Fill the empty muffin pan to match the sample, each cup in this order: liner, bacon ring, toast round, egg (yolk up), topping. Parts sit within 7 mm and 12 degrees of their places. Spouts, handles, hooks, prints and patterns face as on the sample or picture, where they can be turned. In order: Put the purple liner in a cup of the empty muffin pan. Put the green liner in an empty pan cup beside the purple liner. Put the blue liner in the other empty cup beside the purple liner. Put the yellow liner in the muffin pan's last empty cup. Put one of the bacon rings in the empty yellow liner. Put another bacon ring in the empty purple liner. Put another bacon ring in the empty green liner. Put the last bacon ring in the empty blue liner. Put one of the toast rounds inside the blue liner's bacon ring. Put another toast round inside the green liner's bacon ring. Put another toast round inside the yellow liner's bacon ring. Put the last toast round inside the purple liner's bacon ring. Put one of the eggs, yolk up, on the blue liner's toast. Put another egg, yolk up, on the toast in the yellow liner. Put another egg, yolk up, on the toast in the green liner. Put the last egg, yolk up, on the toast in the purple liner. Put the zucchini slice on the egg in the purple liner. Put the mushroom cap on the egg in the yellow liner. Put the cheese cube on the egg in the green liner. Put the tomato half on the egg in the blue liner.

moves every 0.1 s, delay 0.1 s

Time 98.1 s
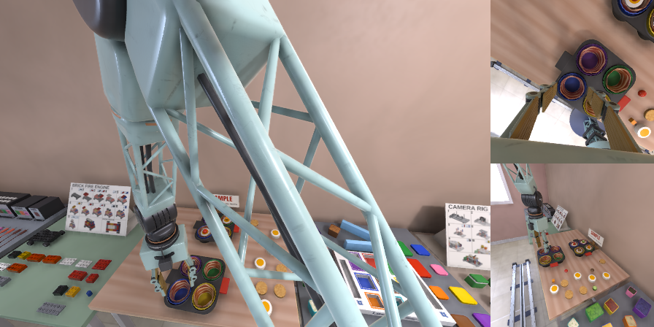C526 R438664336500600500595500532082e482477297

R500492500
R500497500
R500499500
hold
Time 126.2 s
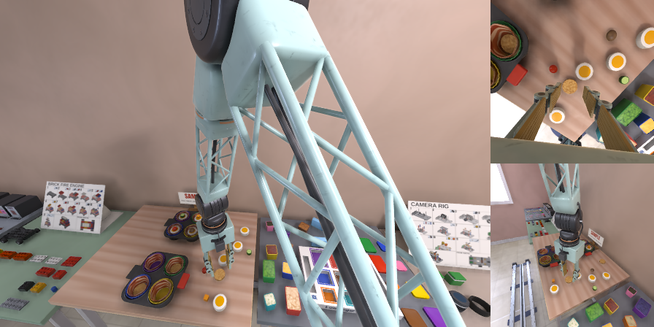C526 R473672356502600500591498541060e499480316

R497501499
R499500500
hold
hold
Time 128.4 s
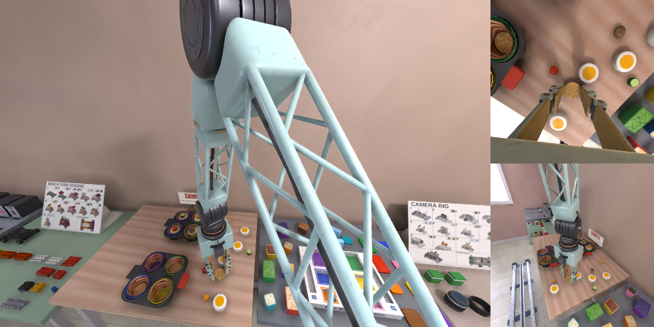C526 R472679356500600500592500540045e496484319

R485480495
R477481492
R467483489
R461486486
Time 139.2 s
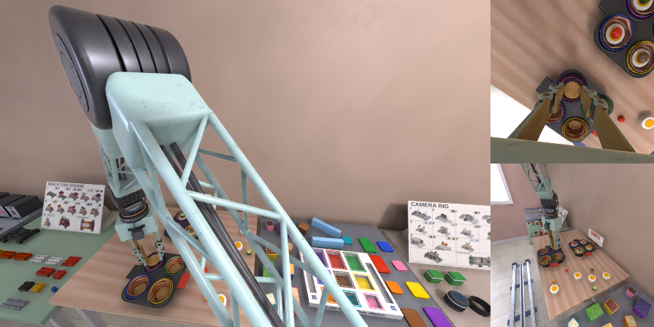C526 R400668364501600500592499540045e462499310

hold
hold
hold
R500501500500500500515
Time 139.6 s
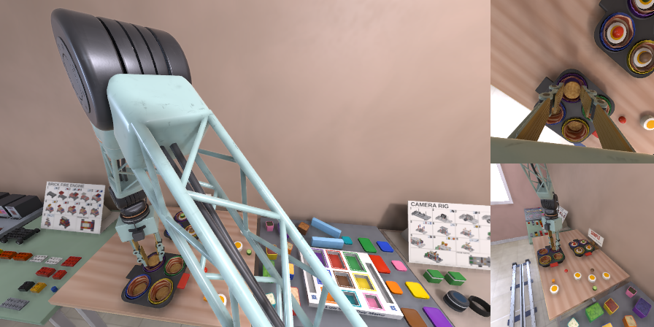C526 R400669364500600500592500540045e462499311

hold
hold
hold
hold
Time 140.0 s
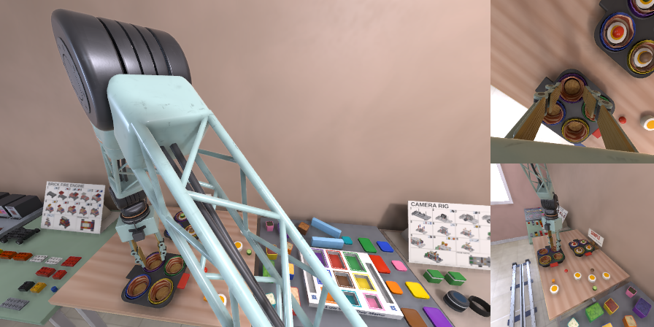C526 R400669364500600500592500540060e462499311

hold
R501497500
R503494501
R510492501
R517493502
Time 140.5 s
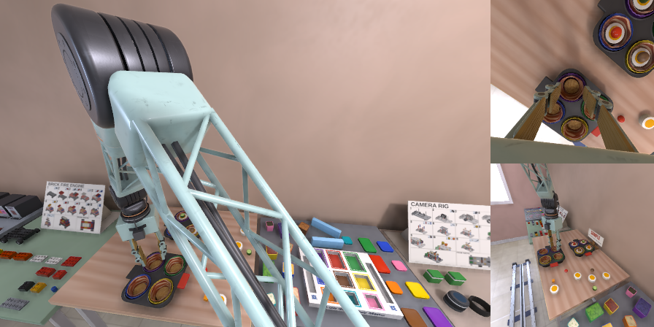C526 R400668365500600500592500540061e463498311

R526493502
R534495503
R542498504
R546500505
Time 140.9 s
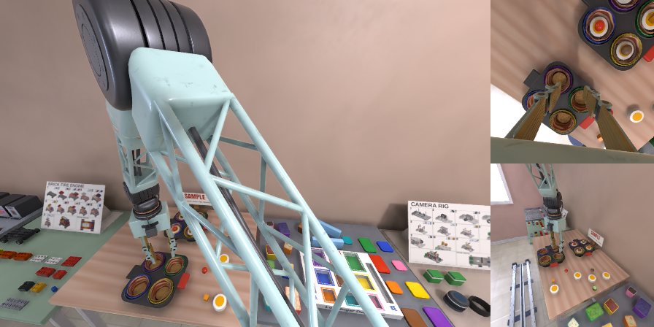C526 R411665365500600500592500540061e470493311

R548502505
R549503505
R549505505
R549505505
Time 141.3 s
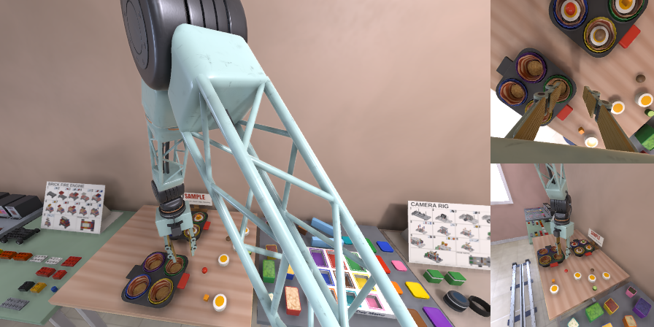C526 R435666368499600500592501540061e481488314

R549506504
R548508505
R547509505
R545509504
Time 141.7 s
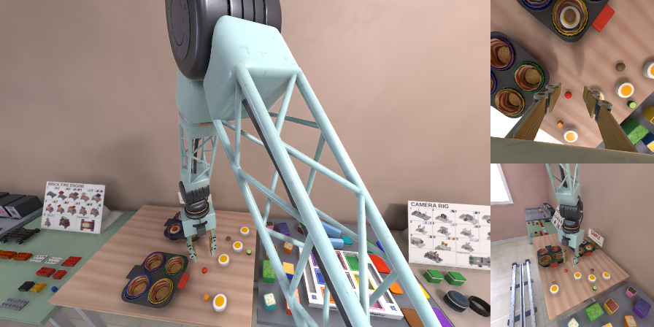C526 R456669370499600500592501540060e492485318

R538508504
R530506503
R521504502
R514503501
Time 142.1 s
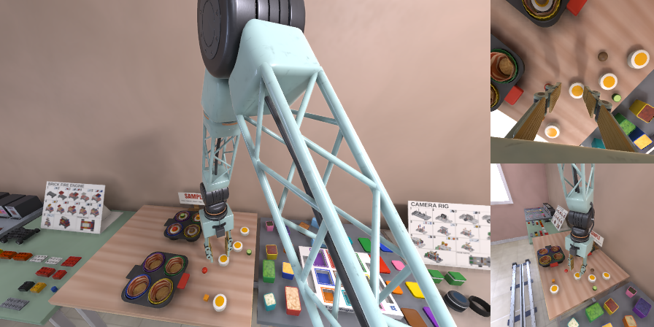C526 R472672371499600500592501540061e500484322

R507502501
R503500501
hold
hold
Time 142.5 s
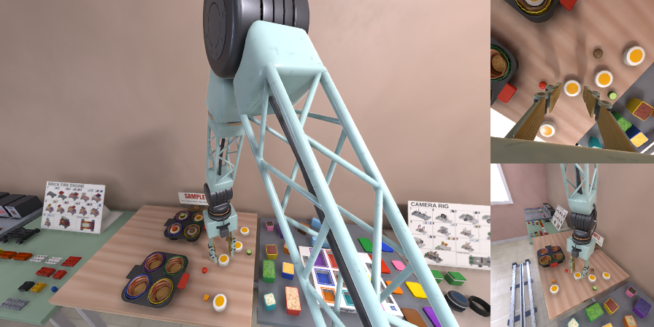C526 R475673372500600500592500540061e502484324

hold
R500505500
R500511500
R500513500
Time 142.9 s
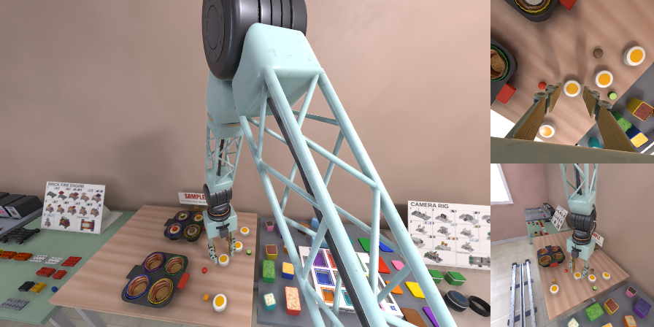C526 R475674372500600500592500540060e502484324

R500512499
R500507500
R500503500
R500500500
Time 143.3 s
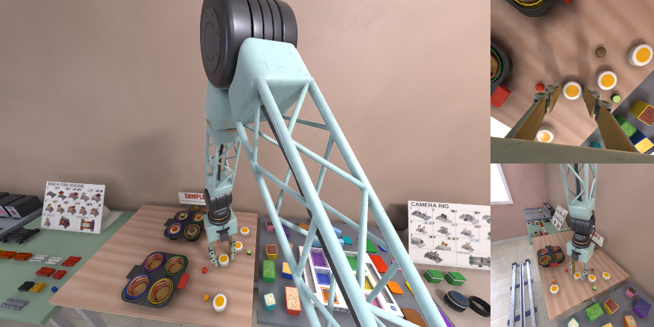C526 R475678372500600500592500540061e500488327

hold
hold
hold
R500500500500500500486
hold
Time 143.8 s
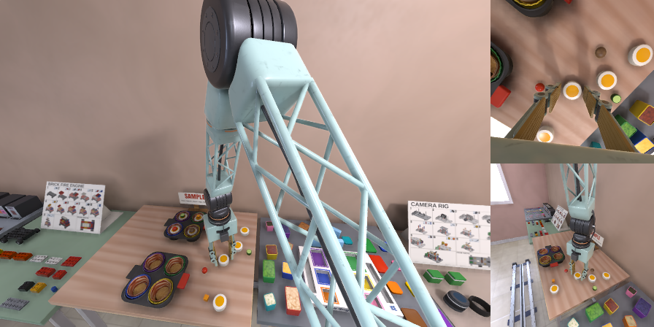C526 R475679372500600500592500540061e500488327

hold
hold
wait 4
R498497499
R495494498
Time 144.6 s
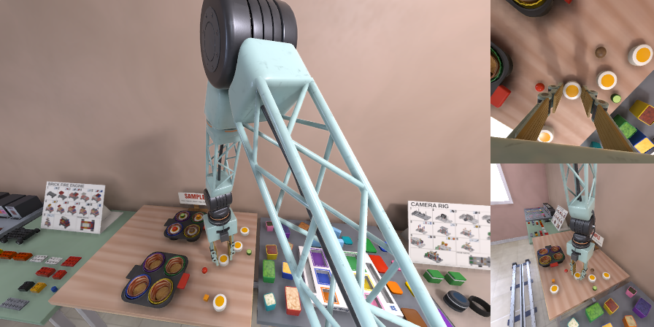C526 R475679372500600500592500540049e500488327

R489490496
R481488493
R471485488
R464484485
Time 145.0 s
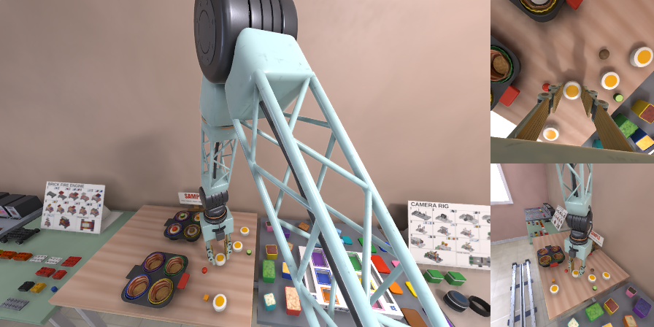C526 R470675370500600500592500540049e498485323

R459484483
R456485483
R454487482
R453488481
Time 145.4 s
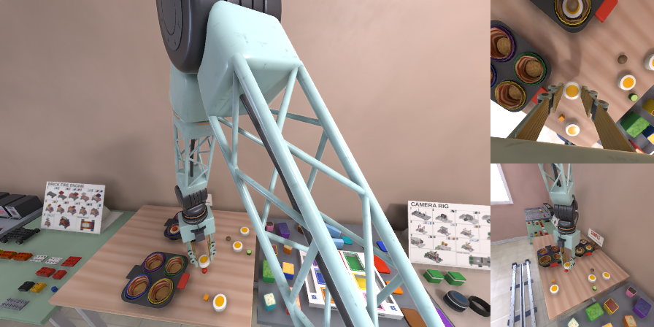C526 R452667363501600501592499540049e490483313

R453489481
R453491481
R452493481
R452494481
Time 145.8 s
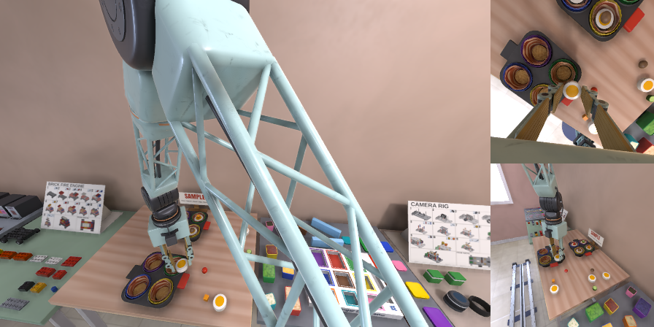C526 R434663356502600501592498540049e480483305

R452494481
R453495482
R457499483
R463504485
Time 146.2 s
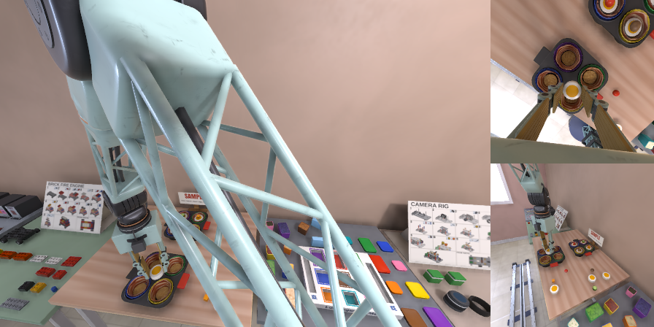C526 R411660346502600501592498540049e470485298

R472510489
R480514493
R489517496
R495515498
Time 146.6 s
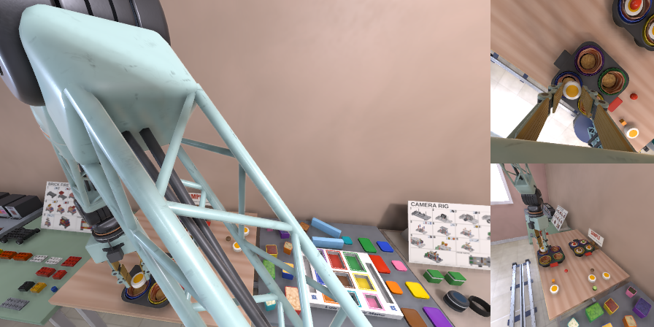C526 R398663341502600500592498540049e461491296

R498510499
R500507500
R501504500
R500501500500500501500
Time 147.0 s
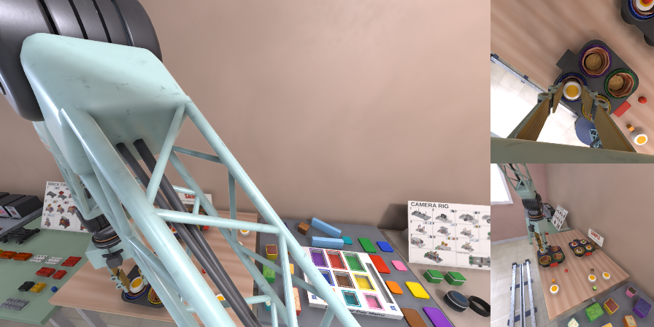C526 R396668340501600500592499540049e459493297

R500500500
hold
hold
hold
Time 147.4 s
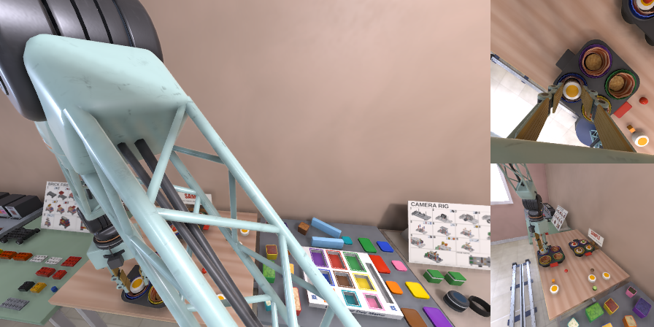C526 R396669340500600500592500540049e459493298

R500500500500500500513
hold
hold
hold
hold
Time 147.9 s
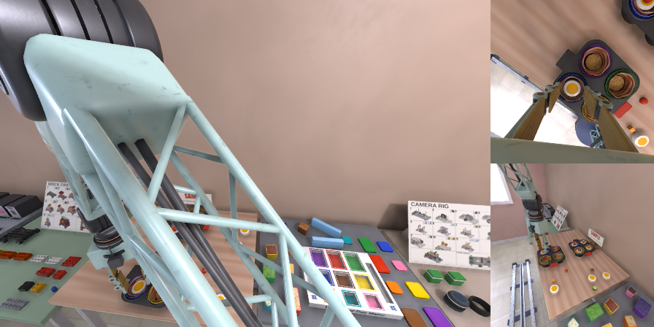C526 R396669340500600500592500540062e459493298

hold
R501497500
R504495499
R512493498
R520494498500499500500
R530495497
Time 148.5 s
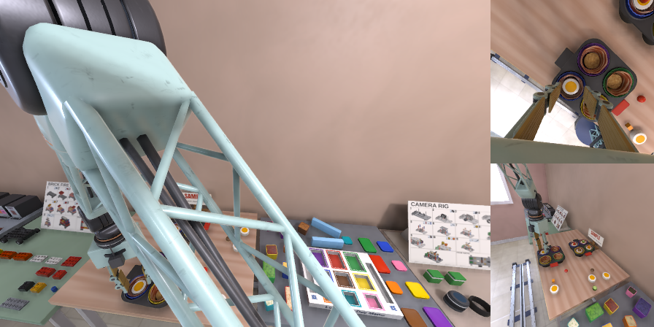C526 R399667340500600500592500540062e461491297

R538496496500499500500
R545498494499498499500
R548500494499498499500
R550502494
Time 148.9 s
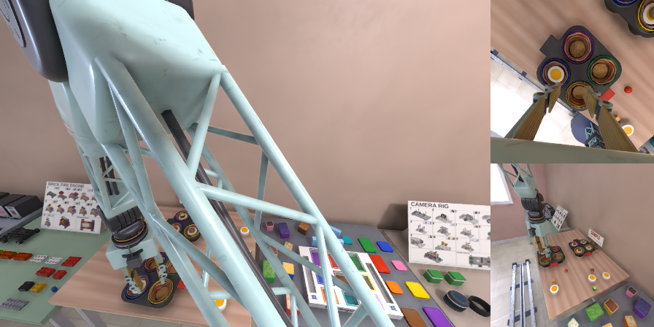C526 R415665338499600500591501542062e470485297

R551502494500498498500
R551503494500498498500
R550505493
R550507493499498498500
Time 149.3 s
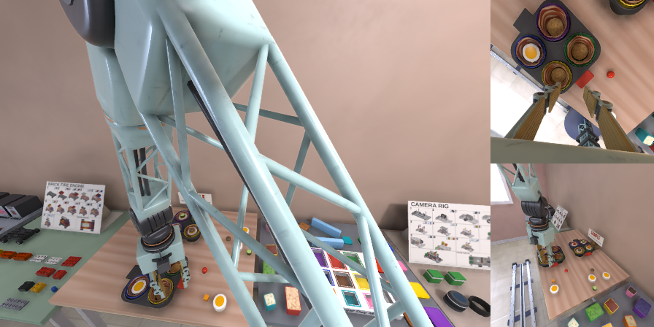C526 R437666336498600500590501545062e481478297

R550508494
R550508494500499498500
R548508494500498498500
R541508495
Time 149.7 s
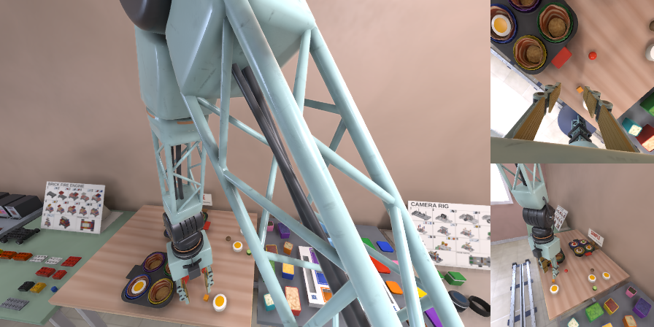C526 R459670333498600500589502546062e490475301

R533507496
R523504496
R514502498500499498500
R507502499
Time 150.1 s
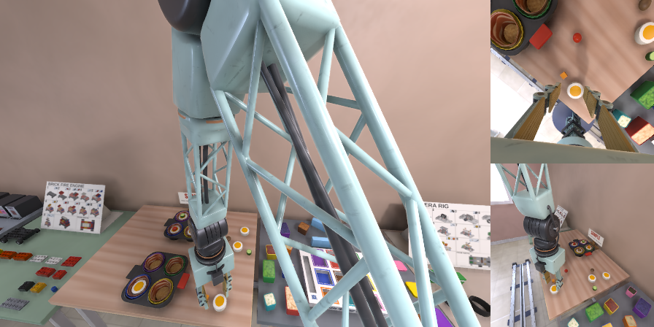C526 R473672331498600500588501548062e496475304

R503502500
hold
hold
hold
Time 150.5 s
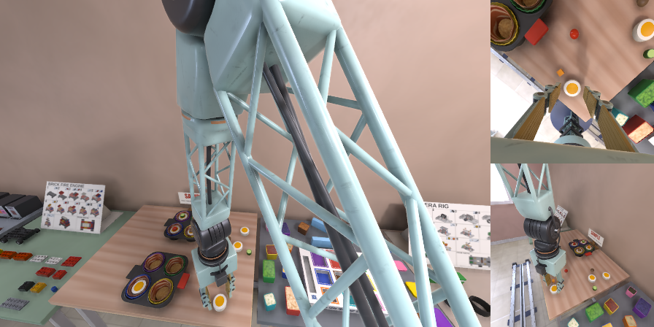C526 R476673330499600500587500548062e496475305

R500505500
R501510500
R500512500
R500511500
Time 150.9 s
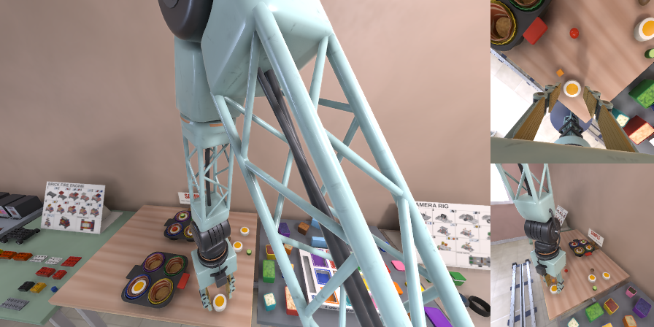C526 R476675330500600500587500548062e495476307

R500507500
R500503500
hold
R500501500
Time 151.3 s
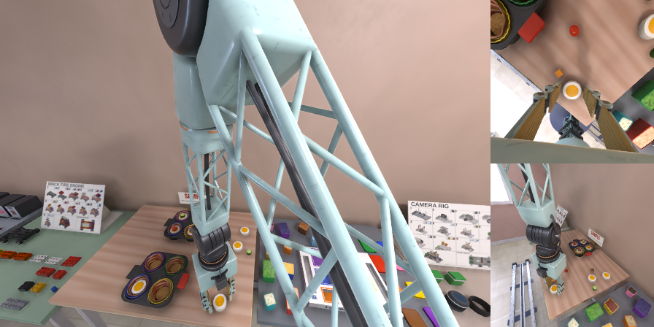C526 R476678330500600500587500548062e493479309

hold
R500500500
R500500500500500500484
hold
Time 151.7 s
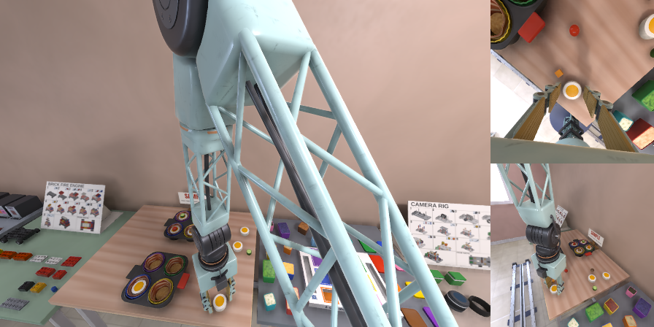C526 R476678330500600500587500548062e493479309

R500500500
hold
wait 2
R499496500
R497492500
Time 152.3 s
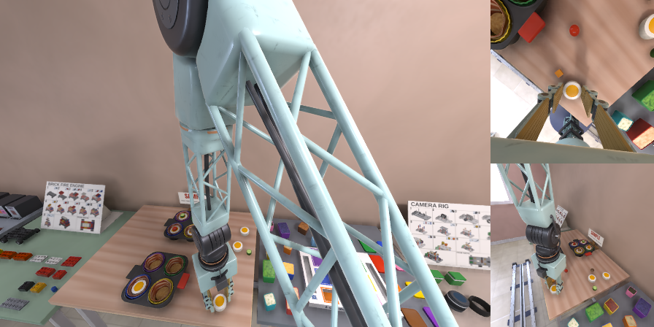C526 R476678330500600500587500548049e492479309

R492487501
R485483502
R476481503
R467482504
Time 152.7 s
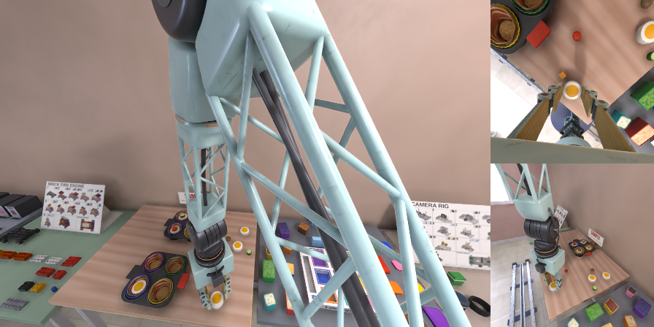C526 R472673331500600500588500548049e494475304

R460484504499500500500
R455485505
R452487506
R451489505
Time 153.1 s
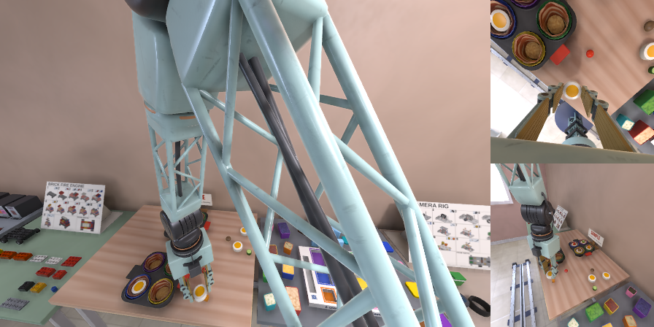C526 R456666333502600500588499548049e489474297

R450490505
R451491506
R456496505
R463502504
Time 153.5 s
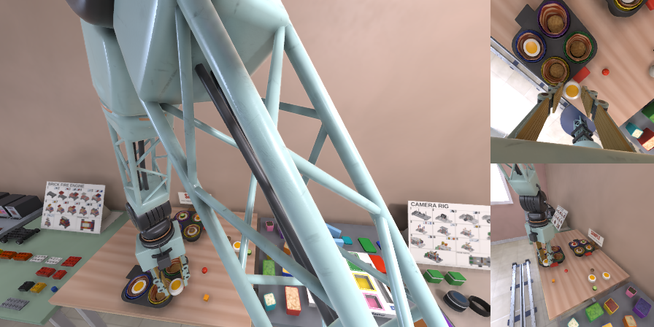C526 R434661335502600500588498548049e481477294

R472509504
R481514503
R490516502
R496514500
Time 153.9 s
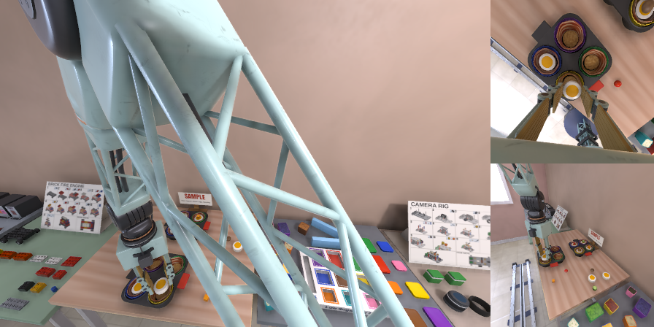C526 R421664337501600499588499548049e473482296

R499511500
R500507500
hold
R500501500
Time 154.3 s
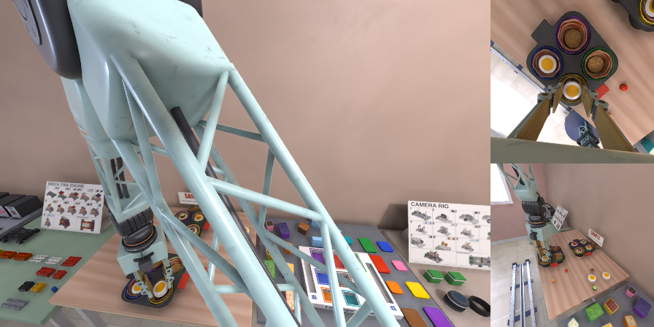C526 R420669337500600500588500548049e470485298

hold
hold
R500500500500500500513
hold
hold
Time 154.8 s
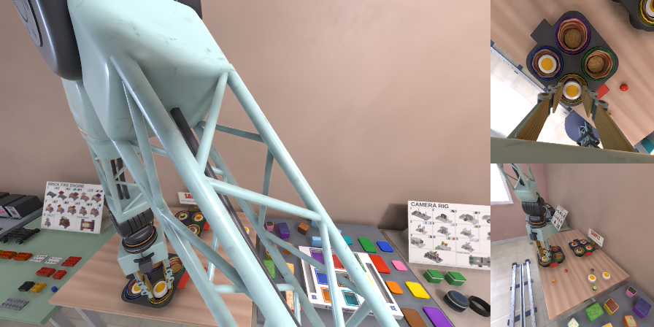C526 R420669337500600500588500548052e470485298

hold
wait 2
R501497501
R503494502
R508493506
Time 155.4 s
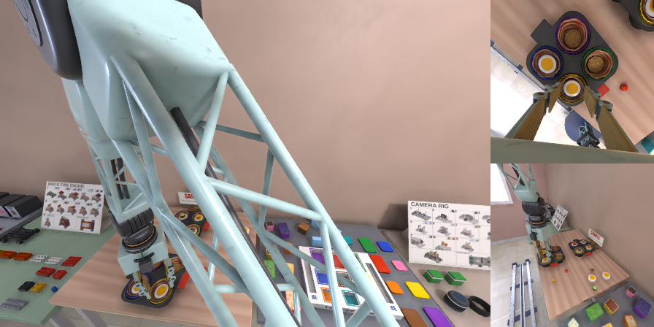C526 R420669337500600500588500548063e470485298

R514494511
R522495517
R528497520
R534501525
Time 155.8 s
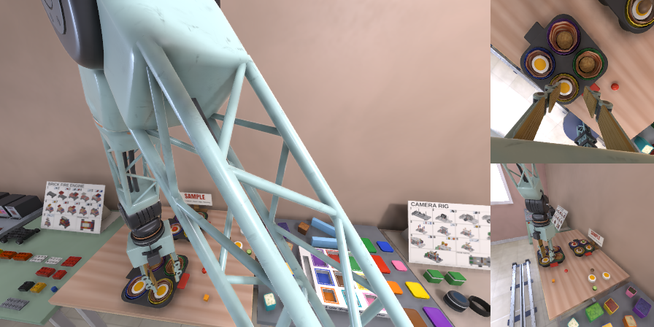C526 R426666342500600500588500548063e476482300

R537503528
R539504529
R540505529
R540506530
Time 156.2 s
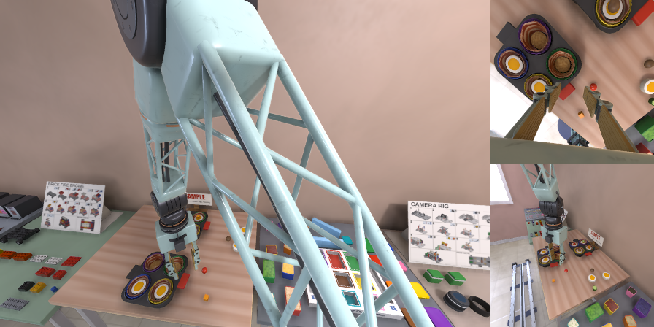C526 R442666353499600499587501548063e485482308

R540506530
R540505529
R540505529
R541505530
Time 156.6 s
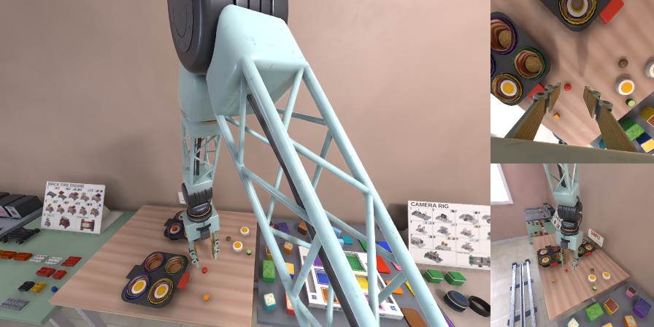C526 R457669365499600499587502548063e495483317

R540506530
R539505529
R537505528
R532504525
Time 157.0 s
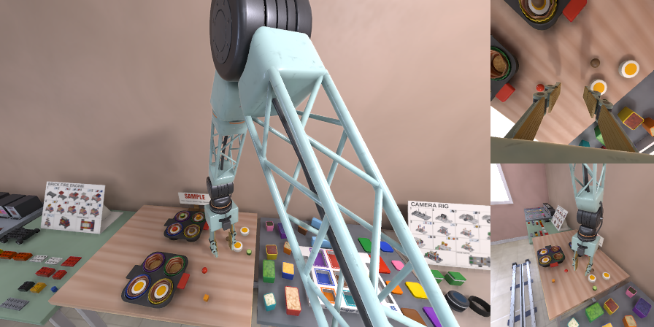C526 R477671379499600498587502548063e505485327

R526504520
R518503513
R511502508
R505500505
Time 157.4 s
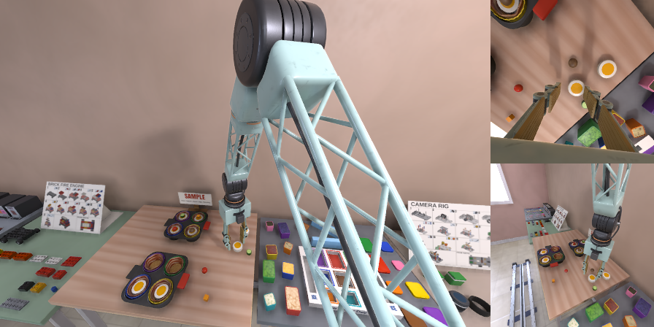C526 R488673388499600499588502548063e512487333

R502500503
R501500501
R500500500
hold
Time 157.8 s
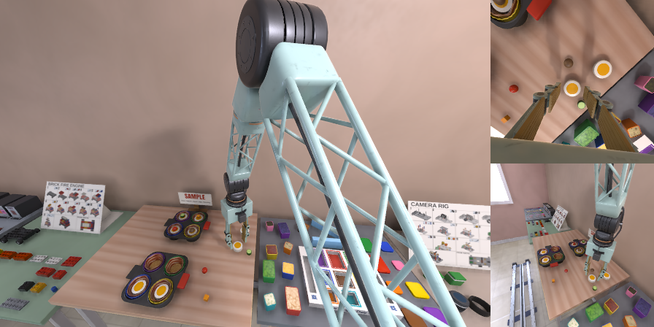C526 R490673389500600499588501548063e513487333

hold
R500505500
R500510500
R500513500
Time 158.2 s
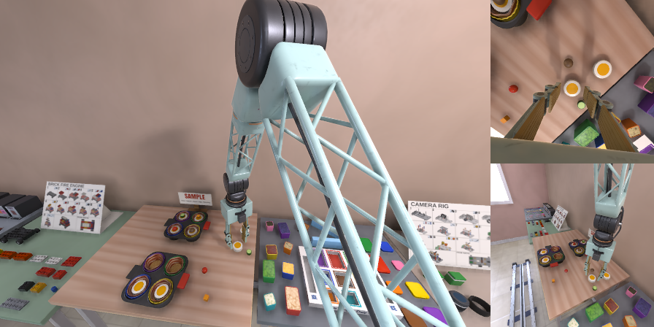C526 R490673389500600500588500548063e513488333

R500512499
R500508499
R500503500
hold
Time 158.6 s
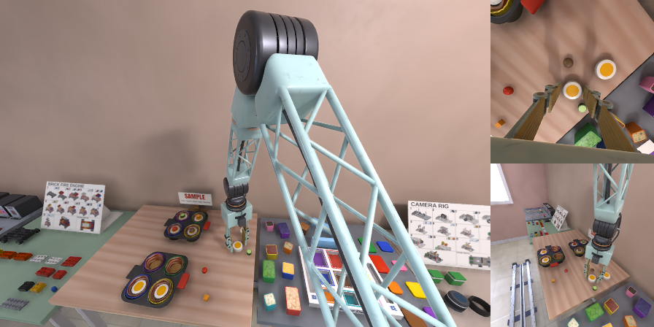C526 R490679389500600499588500548063e511491336

hold
hold
R500500500500500500484
hold
hold
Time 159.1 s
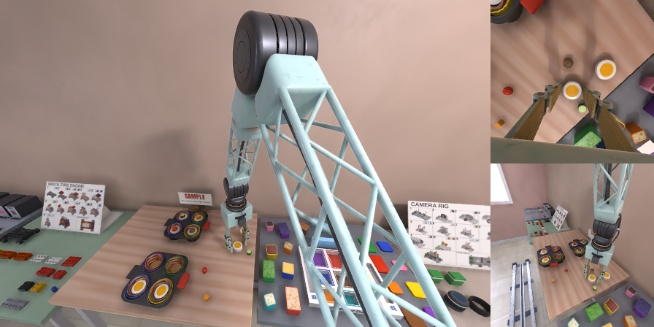C526 R490679389500600500588500548063e511491336

hold
hold
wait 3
R498497499
R496494498
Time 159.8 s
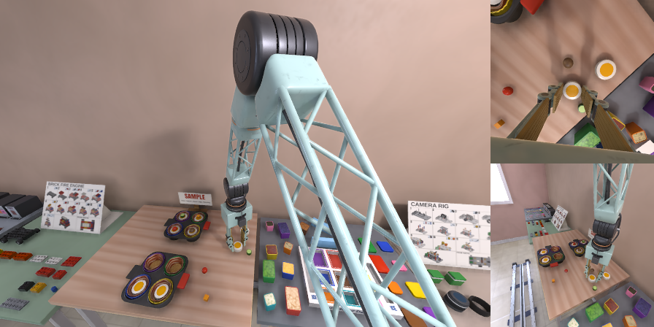C526 R490679389500600500588500548049e511491336

R490490495
R482488493
R473487488500500500500
R465486485
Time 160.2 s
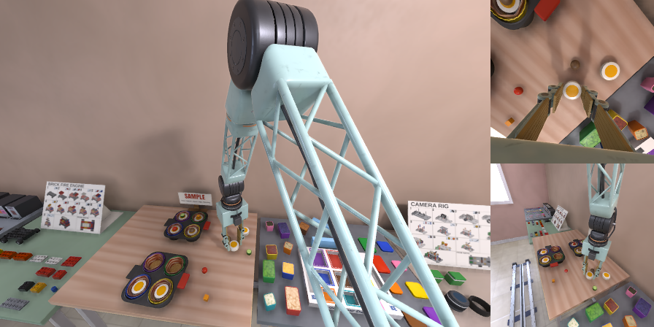C526 R484674387500600500588500548049e509488333

R459486482
R456487481
R454489481
R453489480
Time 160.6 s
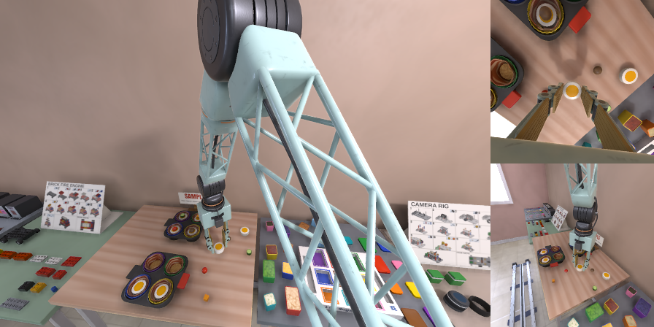C526 R466668379501600501588499548049e500485324

R454489480
R454488480
R453488480
R454490480
